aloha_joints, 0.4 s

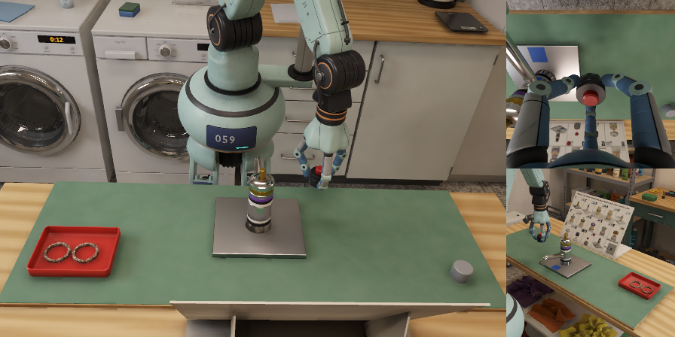R joints -26 20 112 -5 41 -30, 392 194 134, 0 0 -100, 50 86 -1, 38, tips 0 -26 146, 23 13 146, -24 14 146. Torso joints 280. Base. Camera 1176 -7 764, -79 5 -62, 3 100 5
[-0.452, 0.356, 1.953, -0.093, 0.720, -0.527, 0.27, 0.000, -0.026, 0.146, 0.023, 0.013, 0.146, -0.024, 0.014, 0.146, 0.280, 0.000, 0.000, 0.000]

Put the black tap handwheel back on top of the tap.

[-0.291, 0.243, 1.911, -0.059, 0.869, -0.717, 0.16, 0.000, -0.009, 0.139, 0.003, 0.003, 0.137, -0.003, 0.001, 0.136, 0.280, 0.000, 0.000, 0.000]
